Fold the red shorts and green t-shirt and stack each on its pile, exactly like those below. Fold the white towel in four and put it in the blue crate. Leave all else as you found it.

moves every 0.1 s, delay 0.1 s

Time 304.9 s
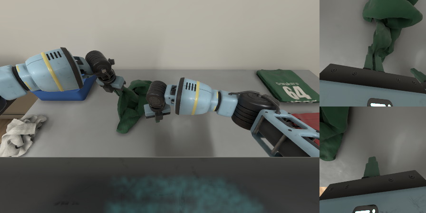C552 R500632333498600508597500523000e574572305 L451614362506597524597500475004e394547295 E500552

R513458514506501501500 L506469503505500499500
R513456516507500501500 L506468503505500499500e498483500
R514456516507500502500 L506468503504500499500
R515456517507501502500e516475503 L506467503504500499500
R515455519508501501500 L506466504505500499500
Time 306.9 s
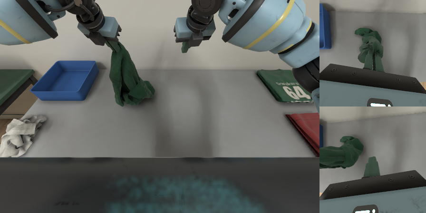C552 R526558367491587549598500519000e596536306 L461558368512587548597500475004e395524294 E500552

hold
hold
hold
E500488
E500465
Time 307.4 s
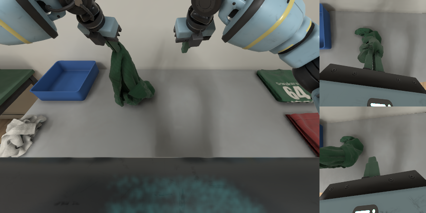C551 R526559366491587549598500519000e596536306 L461559368512587548597500475004e395525294 E500551

E500441
E500433
E500448
hold
hold
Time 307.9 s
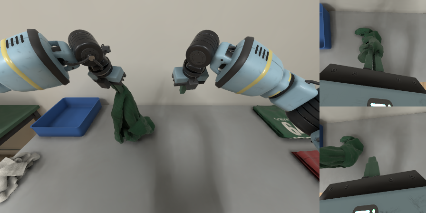C536 R526564363491587549598500519000e596542302 L461564364512587548597500475004e395530290 E500536

hold
hold
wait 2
R504499497501498500510 L502492500502500499500
R508499495502496501500 L504485501504500499500
R512498494502495501500 L505480501505500499500
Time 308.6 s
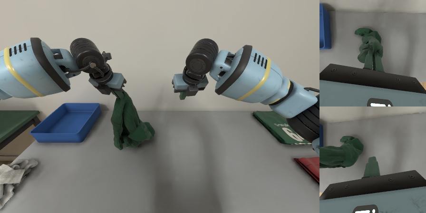C534 R527565362490586549598500520000e597542301 L461564364513586549597500475004e395531290 E500534

R513498492502494501507 L506478501505500499500
R514497491503492501500 L505476502505500499500
R516497491503492501508 L505475502506500499500
R517497490503492501500 L507472502506500498500
R517497489503491501508e525502484 L508470502506500498500e504486498
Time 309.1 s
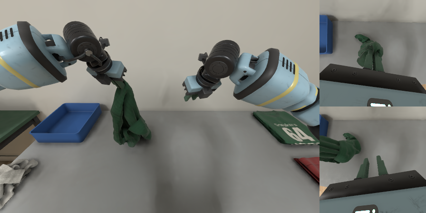C534 R534563358482583552595501532025e609545296 L464552365514581557597500475004e396527289 E500534

R518497489503491502500 L507470503507500498500
R518496490503491502507 L507468503508500498500
R517497490502491501500 L507467503508500498500
R516496490503492501506 L508465503508500498500
R515497491503493501500 L508464503508500498500
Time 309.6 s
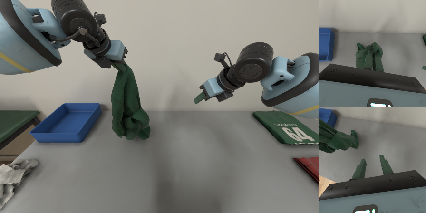C534 R544561352471580553588501548040e622547287 L468535367517572567597500475004e398520288 E500534

R513498492502493501504 L508464503508500498500
R511498493502494501500 L508464503508500498500
R509499494502496501500 L508463503508500497500
R505499497501498500500 L508463503508500498500
L508463503508499498500
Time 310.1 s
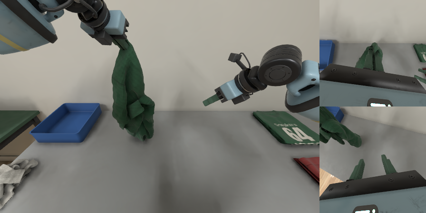C534 R551560348463576553582500558050e630549279 L473512369520559578597500475004e404512288 E500534

L507463504508499498500
L507464504508499498500
L507464503507499498500
L508465503507499498500
L507466503507499498500
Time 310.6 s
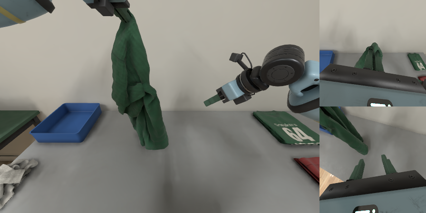C534 R551560348463577553581499558050e630549279 L476494371520548585597500477004e410506288 E500534

L506467503507499499500
L506467503507499499500
L506469503507499498500
L506471502506499498500
L506473502506499499500
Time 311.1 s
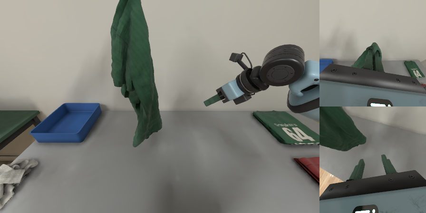C534 R551560348463577553581499558050e630549279 L480476373520537591598500479004e417500287 E500534

L505475503505499499500
L505477502505499499500
L504479502505499499500
L503482502504500499500
L502489501
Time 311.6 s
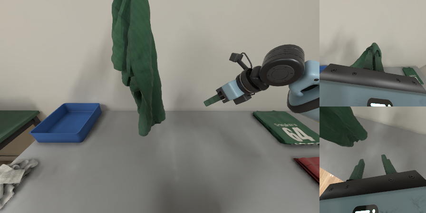C534 R551560348463577553581499558050e630549279 L483463374519528594598500481004e425495285 E500534

hold
hold
hold
hold
E504489
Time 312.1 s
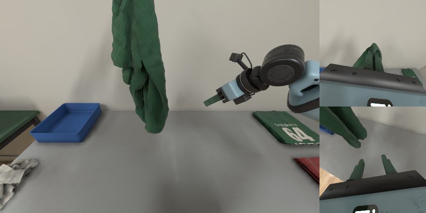C534 R551560348463577553581499558050e630549279 L483460374519526595598500480004e426494285 E500534

E513468
E521448
E523444
E516459
hold
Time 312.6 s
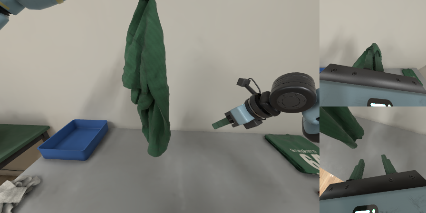C523 R561565342467577555586499551050e634554267 L495465374527526593596500472004e431499290 E505523

hold
hold
hold
hold
hold
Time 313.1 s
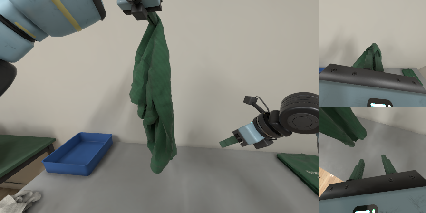C520 R563566341468577556587499550050e635555264 L498466374528526592596500470004e432501291 E506520

hold
hold
hold
hold
hold
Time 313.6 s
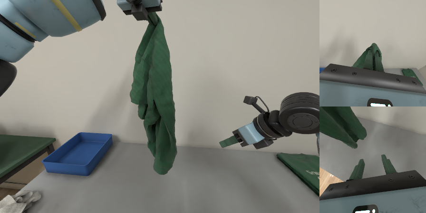C520 R563566341468577556587499550050e635555264 L498466374528526592596500470004e432501291 E506520

hold
hold
hold
hold
hold
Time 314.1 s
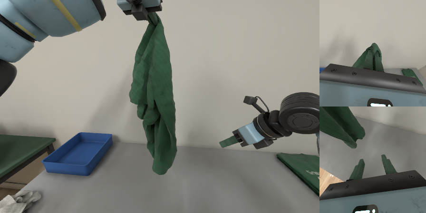C520 R563566341468577556587499550050e635555264 L498466374528526592596500470004e432501291 E506520

hold
hold
hold
hold
hold
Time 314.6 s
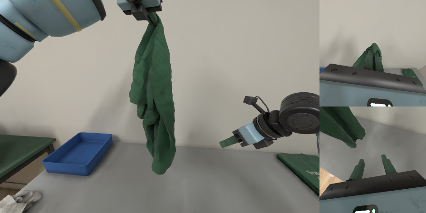C520 R563566341468577556587499550050e635555264 L498466374528526592596500470004e432501291 E506520

hold
hold
hold
hold
hold
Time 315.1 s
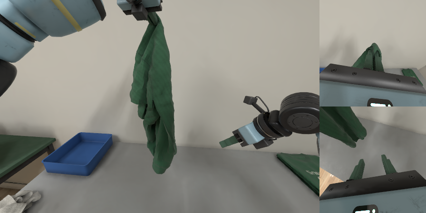C520 R563566341468577556587499550050e635555264 L498466374528526592596500470004e432501291 E506520

hold
hold
hold
hold
hold
R497505501499500500500 L503506495
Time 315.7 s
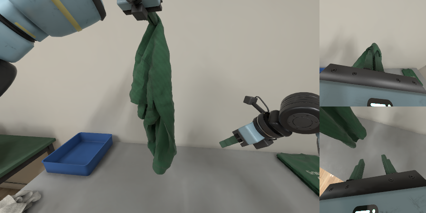C520 R563566341468577556587499550050e635555264 L498466374528526592596500470004e432501291 E506520

R493511502497500499500 L506512491498500500500
R489515503497501499500 L507517490497500501500
R488516504497501499500 L507518489497500501500
R487518505496501498500 L505520490497500501500
R486520505495502498500 L504520491497500501500
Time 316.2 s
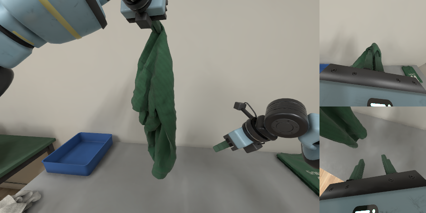C520 R558573342470580552587500549050e632557268 L501474369528530591596500471004e430502291 E506520

R484522505495502498500 L502522493496500501500
R483523505495502498500e486503514 L501523495496500501500
R483524505495502497500e485503515 L499523498496500501500
R482524506495502497500e483505516 L497523501496500501500
R481527506495502498500 L491524506496500501500
